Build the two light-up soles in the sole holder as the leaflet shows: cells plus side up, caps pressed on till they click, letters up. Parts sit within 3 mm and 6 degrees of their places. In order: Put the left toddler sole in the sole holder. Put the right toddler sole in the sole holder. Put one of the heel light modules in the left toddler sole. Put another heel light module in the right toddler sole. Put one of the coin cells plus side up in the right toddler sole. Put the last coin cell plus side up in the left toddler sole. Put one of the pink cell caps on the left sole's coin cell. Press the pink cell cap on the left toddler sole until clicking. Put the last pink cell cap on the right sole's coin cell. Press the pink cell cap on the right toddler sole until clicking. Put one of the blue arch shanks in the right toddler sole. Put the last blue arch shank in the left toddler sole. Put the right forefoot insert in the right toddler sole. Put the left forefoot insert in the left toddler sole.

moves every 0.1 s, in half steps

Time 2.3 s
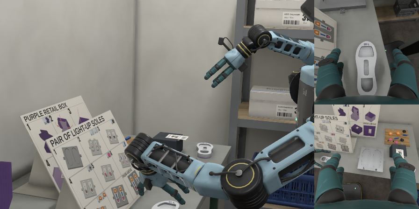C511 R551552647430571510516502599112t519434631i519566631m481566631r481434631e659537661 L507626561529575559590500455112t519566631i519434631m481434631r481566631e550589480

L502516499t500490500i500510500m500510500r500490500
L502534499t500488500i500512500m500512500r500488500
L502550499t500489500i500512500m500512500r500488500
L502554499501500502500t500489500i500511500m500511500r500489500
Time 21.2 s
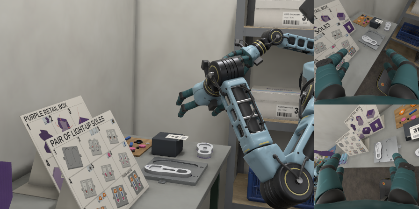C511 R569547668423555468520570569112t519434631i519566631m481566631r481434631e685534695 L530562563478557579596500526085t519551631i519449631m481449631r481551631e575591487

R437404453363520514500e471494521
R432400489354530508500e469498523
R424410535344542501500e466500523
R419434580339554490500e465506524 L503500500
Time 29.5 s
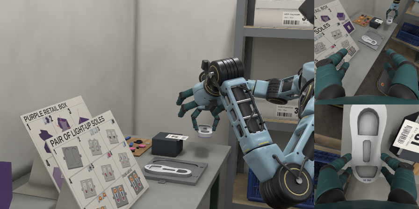C511 R556616731499600500400499502060t519461631i519537631m481542631r481458631e628572706 L530562564478557579596500526085t519551631i519449631m481449631r481551631e575591487

R453454434500454497500
R451480430500452497500
R451490430500452500500
R451496430500452500500
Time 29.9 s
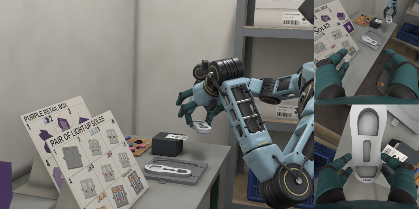C511 R547610720501600500403501475060t519461631i519537631m481542631r481458631e620572704 L530563564478557579596500526085t519551631i519449631m481449631r481551631e575591487

R451498430500452500500
R451500430500452500500
R451500430499454501500
R450498431499454501500
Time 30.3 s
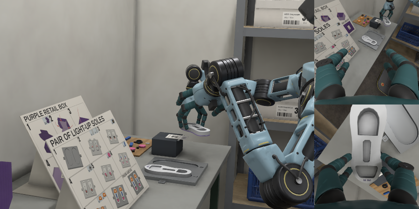C511 R539610708501600501414501449060t519461631i519537631m481542631r481458631e613573700 L530563564478557579596500526085t519551631i519449631m481449631r481551631e575591487

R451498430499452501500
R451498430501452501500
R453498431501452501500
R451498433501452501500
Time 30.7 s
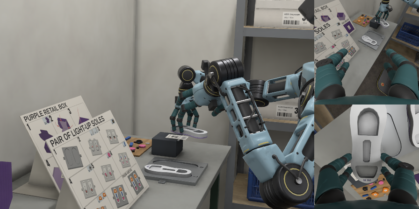C511 R531610696500600501431501428060t519461631i519537631m481542631r481458631e605573695 L530563564478557579596500526085t519551631i519449631m481449631r481551631e575591487

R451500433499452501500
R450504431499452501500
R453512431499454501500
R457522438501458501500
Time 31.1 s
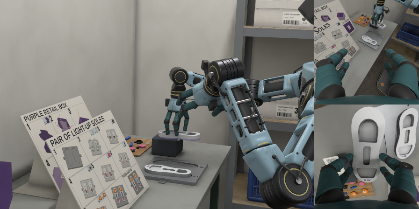C511 R522611685500600500453500411047t519467630i519530630m481533631r481466631e597572689 L530563564478557579596500526085t519551631i519449631m481449631r481551631e575591487

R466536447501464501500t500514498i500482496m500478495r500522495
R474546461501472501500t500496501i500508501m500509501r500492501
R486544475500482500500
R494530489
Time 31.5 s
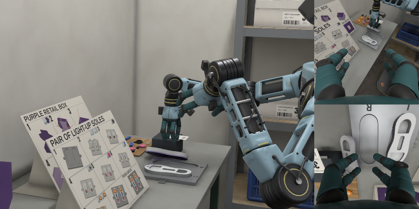C511 R517618677500600501470501405039t519470631i519526630m481525630r481474630e593573683 L530563563478557579596500526085t519551631i519449631m481449631r481551631e575591487

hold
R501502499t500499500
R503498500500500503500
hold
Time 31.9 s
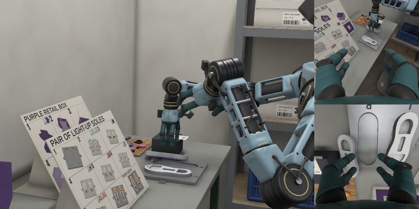C511 R516620677500600501471501404049t519467631i519532631m481533631r481467631e592573683 L530563563478557579596500526085t519551631i519449631m481449631r481551631e575591487

hold
hold
R507498501500512497500t500498500i500503500m500503500r500497500
R510498504500526492500t500488500i500513500m500513500r500487500
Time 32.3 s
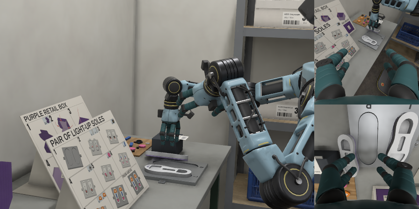C511 R516620677499600501470501405050t519467631i519533631m481533631r481467631e593574683 L530563563478557579596500526085t519551631i519449631m481449631r481551631e575591487

R513498504498538487500t500488500
R514500506498542484500
R517500505497544486500i500505500
R517500505497544486500
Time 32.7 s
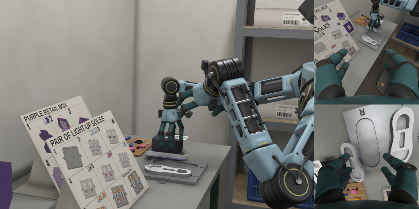C511 R518620678507600499450503414073t519455631i519544631m481545631r481455631e591573681 L530563563478557579596500526085t519551631i519449631m481449631r481551631e575591487

R517498505496544487500
R516498507496544487500
R516500507494544486500
R516500507494544486500
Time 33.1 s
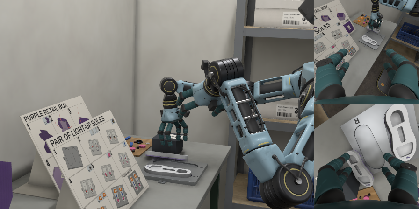C511 R521620679514599494430506429074t519455631i519545631m481545631r481454631e589572680 L530563563478557579596500526085t519551631i519449631m481449631r481551631e575591487

R517500505493546487500
R518500507491546489500
R518500507490546490500
R517500508490544490500
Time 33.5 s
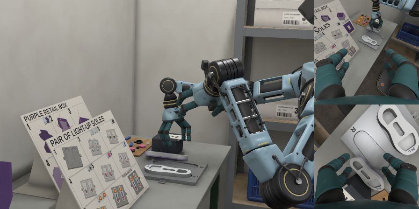C511 R523620680518597484414508450074t519455631i519545631m481545631r481454631e589572679 L530563563478557579596500526085t519551631i519449631m481449631r481551631e575591487

R517500508490544490500
R518500507487544490500
R518500507487544490500
R518500507487544493500
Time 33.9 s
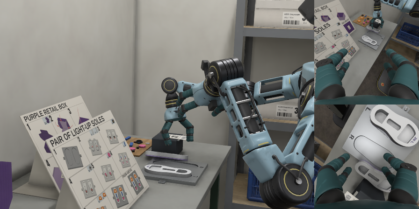C511 R526620681519595473404511473074t519455631i519545631m481545631r481454631e591573681 L530563563478557579596500526085t519551631i519449631m481449631r481551631e575591487

R518500507487544493500
R518500507486544494500
R518500507486544494500
R518500507486544497500
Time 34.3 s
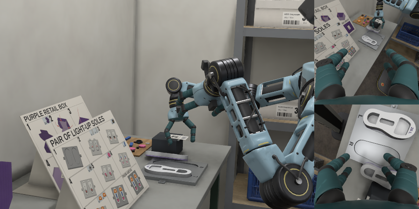C511 R528620682514591462401514497074t519455631i519545631m481545631r481454631e595576684 L530563563478557579596500526085t519551631i519449631m481449631r481551631e575591487

R520500505486546497500
R521500507484546499500
R520500505484544499500e545526525
R521502507484544499500e548528522
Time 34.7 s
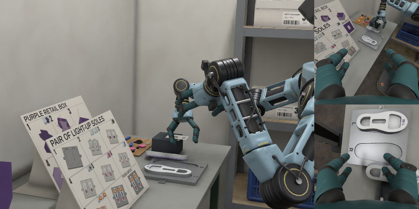C511 R531620683503588452404516522074t519455631i519545631m481545631r481454631e602582688 L530563564478557579596500526085t519551631i519449631m481449631r481551631e575591487

R518502507484544502500
R520502505484544502500
R520500505483544503500
R520500505483544503500
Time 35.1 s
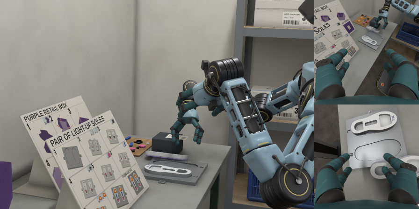C511 R533620683490583446412518545074t519455631i519545631m481545631r481454631e611587691 L530562564478557579596500526085t519551631i519449631m481449631r481551631e575591487

R520500505484544504500
R518502504486544506500
R518502504486544506500
R520502503486544509500
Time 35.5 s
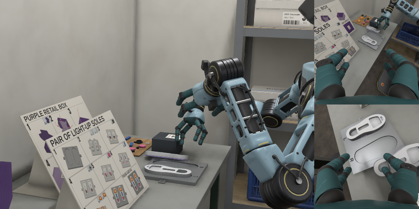C511 R536620684473578444426520564074t519455631i519545631m481545631r481454631e622593692 L530563564479557579596500526085t519551631i519449631m481449631r481551631e575591487

R520500505486546509500
R520500505487546510500
R518500504487544510500
R517502503489544511500
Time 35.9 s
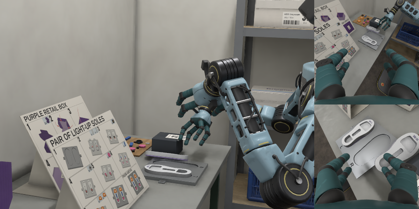C511 R538620686454572448444522580074t519455631i519545631m481546631r481454631e634598691 L530562564478557579596500526085t519551631i519449631m481449631r481551631e575591487

R517504503489544511500
R516504501492544511500
R514504503492544511500
R513506504493544513500
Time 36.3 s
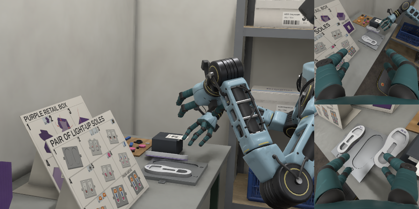C511 R540621686438566458465524591074t519455631i519545631m481546631r481454631e645603687 L530562564478557579596500526085t519551631i519449631m481449631r481551631e575591487

R511508506492544514500
R509508506493544516500
R506510506494544514500
R504510504496546516500
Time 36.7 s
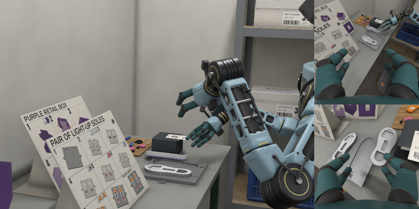C511 R541622688424559473487526596074t519455631i519545631m481546631r481454631e654608679 L530563564478557579596500526085t519551631i519449631m481449631r481551631e575591487

R500514506497546514500
R497516506499546516500
R492520509499544516500
R489522509499544516500
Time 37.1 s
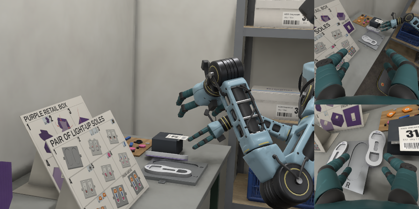C511 R540625690415552494510528596074t519455631i519545631m481546631r481454631e658613668 L530563564478557579596500526085t519551631i519449631m481449631r481551631e575591487

R487522510500540514500
R487520507502536513500
R492514503503524508500
R496508501501514504500
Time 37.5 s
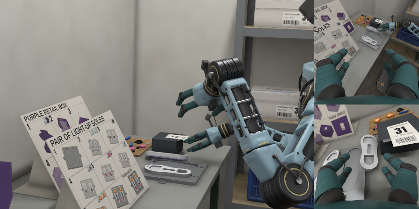C511 R538628692412546512528529592074t519455631i519545631m481546631r481454631e656617655 L530563563478557579596500526085t519551631i519449631m481449631r481551631e575591487

R500502500
hold
hold
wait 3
R500500503
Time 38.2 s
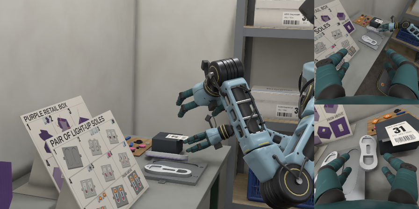C511 R538629692412545514530529591074t519455631i519545631m481546631r481454631e655617654 L530563563478557579596500526085t519551631i519449631m481449631r481551631e575591487

hold
hold
hold
hold
R494504503
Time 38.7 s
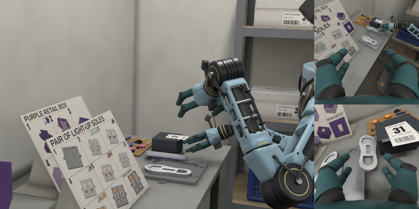C511 R538629692412545514530529591074t519455631i519545631m481546631r481454631e655617654 L530563563478557579596500526085t519551631i519449631m481449631r481551631e575591487

R484512504
R477516506
R475518506
R473518507
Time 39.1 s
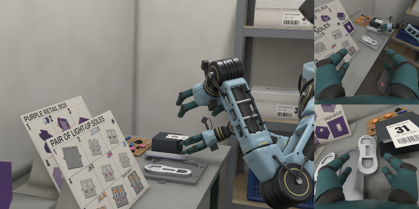C511 R534631693412545514530529591074t519455631i519545631m481546631r481454631e652617655 L530563563478557579596500526085t519551631i519449631m481449631r481551631e575591487

R473520507t500506500i500493500m500493500r500507500
R476518507t500512500i500487500m500487500r500513500
R479516507t500512500
R486510506t500506500i500491500m500491500r500510500
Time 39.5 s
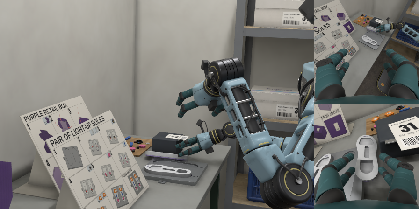C511 R529635694412545514530529591053t519466631i519535631m481536631r481464631e648618656 L530563563478557579596500526085t519551631i519449631m481449631r481551631e575591487

R494506503t500512498i500480497m500480497r500520497
Rt500518496i500471492m500469492r500531492
R500502500t500514496i500477493m500473493r500528493
Rt500493501i500511502m500498500r500503500
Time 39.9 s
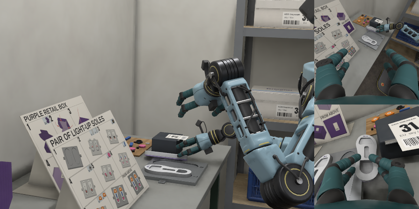C511 R529635694412545514530529591013t519481628i519510625m481534631r481465631e647618656 L530563563478557579596500526085t519551631i519449631m481449631r481551631e575591487

Rt500487503m500497500
Rr500504500
Rr500505500
Rm500495500r500506500
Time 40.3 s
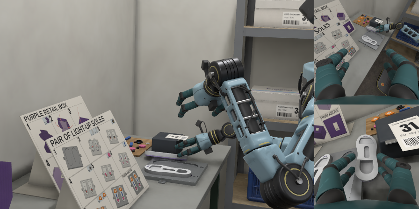C511 R529635694412545514530529591047t519468631i519531631m481536631r481464631e647618656 L530563563478557579596500526085t519551631i519449631m481449631r481551631e575591487

Ri500502500m500494500r500507500
R500498500m500493500r500508500
R500492500
R500486497m500492499r500509499
R500480497r500509499
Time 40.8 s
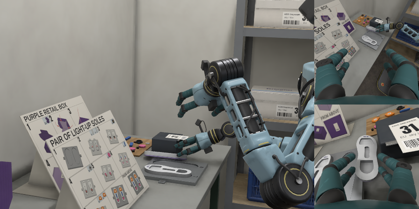C511 R529634694412545514530529591048t519468631i519532631m481536631r481465632e647618656 L530563564478557579596500526085t519551631i519449631m481449631r481551631e575591487

R501476493m500491499r500509499e500500503
R501474493m500490499r500510499
R500480494
Rm500489499r500511499
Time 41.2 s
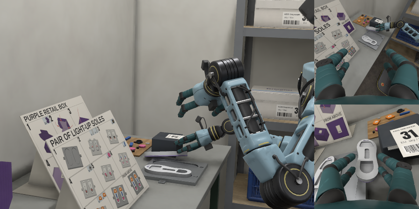C511 R528630693412545514530529591048t519468631i519532631m481536631r481465632e647618656 L530562563478557579596500526085t519551631i519449631m481449631r481551631e575591487

Rm500488498r500511498
Rr500512498
Rm500487498
Rm500487498
R504500493503500500500m500486498r500513498
R505500480507500499500
R507500467511500497500m500485498r500514497
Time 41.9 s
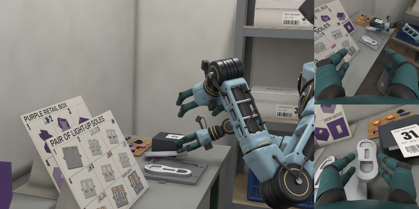C511 R529630692412545515530528591048t519468631i519532631m481535631r481465631e647618655 L530563564478557579596500526085t519551631i519449631m481449631r481551631e575591487

R507500459514500494500
R507500456517500494500m500484498r500515497
R508502455517500494500
R508502455517500494500m500483497
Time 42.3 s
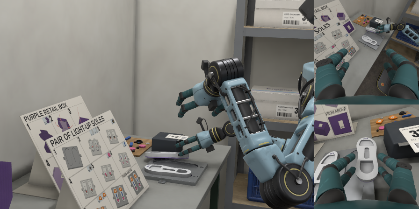C511 R530630685414547519531518593049t519468631i519532631m481535631r481465631e648619649 L530563563478557579596500526085t519551631i519449631m481449631r481551631e575591487

R508502455516500496500m500482497r500516497
R508502455516500496500
R508502455516500496500m500481497
R509502456516500496500r500517497
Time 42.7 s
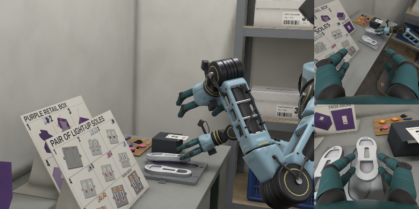C511 R531631678415547524531508595049t519468631i519532631m481535631r481465631e649619641 L530563563478557579596500526085t519551631i519449631m481449631r481551631e575591487

R508504457516500496500m500480496
R505502469513500498500r500518497
R504500482m500480496
R503500494503500500500m500479496
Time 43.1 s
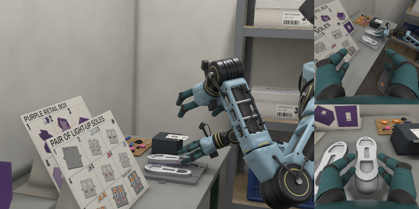C511 R531631672416547528531501595049t519468631i519532631m481535631r481465631e650618635 L530563563478557579596500526085t519551631i519449631m481449631r481551631e575591487

Rr500519497
Rr500519496
Rm500478495r500520496
R503498500
R511500497r500521496
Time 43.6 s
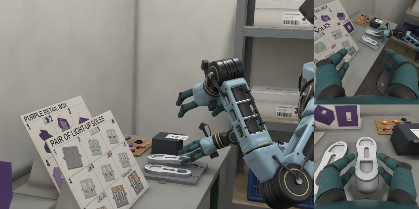C511 R532631672416547528531500595049t519468631i519532631m481534631r481465631e650618635 L530563563478557579596500526085t519551631i519449631m481449631r481551631e575591487

R518502496m500477495
R525504494r500522496
R528506494r500522495
R525506494m500476494r500523495
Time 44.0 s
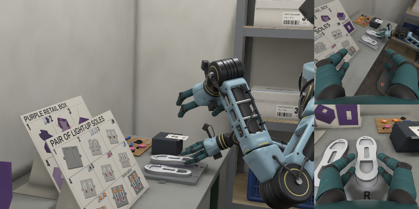C511 R535632671416547528531500595049t519468631i519532631m481534631r481465631e653618634 L530563563478557579596500526085t519551631i519449631m481449631r481551631e575591487

R521510496
R514510497r500524495
R507514499m500475494
hold
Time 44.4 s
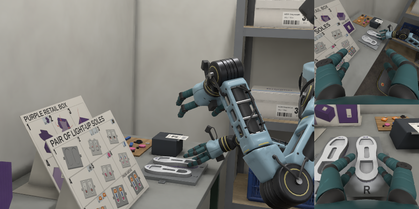C511 R537634670416547528531500595049t519468631i519532631m481534631r481465631e656617633 L530563563478557579596500526085t519551631i519449631m481449631r481551631e575591487

Rr500525494
hold
Rm500474494r500526494
hold
Rm500474493r500527493
Rt500487500i500513500m500486498r500514498
Rt500482500i500518500m500494500r500507500
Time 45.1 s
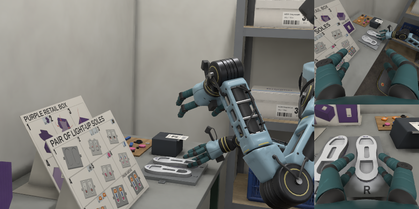C511 R537635670416547528531500595059t519462631i519537631m481535631r481465631e656617632 L530563563478557579596500526085t519551631i519449631m481449631r481551631e575591487

Rm500497501r500504501
Rm500500501r500501501
Rm500502501r500498501
Rm500504500r500496500
Rm500506500r500493500
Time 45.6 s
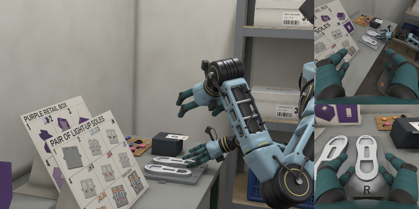C511 R537635670416547528531500595084t519450631i519550631m481538632r481463632e656617633 L530563563478557579596500526085t519551631i519449631m481449631r481551631e575591487

Rm500510499r500489499
Rm500511499r500489499
hold
Rr500495499
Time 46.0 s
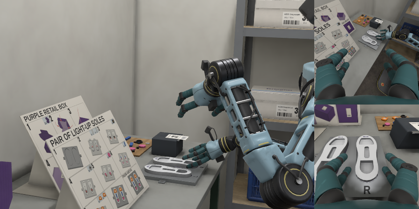C511 R537635670416547528531500595084t519450631i519550631m481548632r481452632e656617633 L530563563478557579596500526085t519551631i519449631m481449631r481551631e575591487

hold
hold
hold
R503488500e500500506
R503476500e499500507
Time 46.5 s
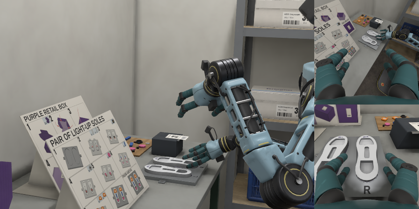C511 R537634670416547528531500595084t519450631i519550631m481550631r481450631e656617633 L530563563478557579596500526085t519551631i519449631m481449631r481551631e575591487

R501460501
R501450501
R501450501
R503460500
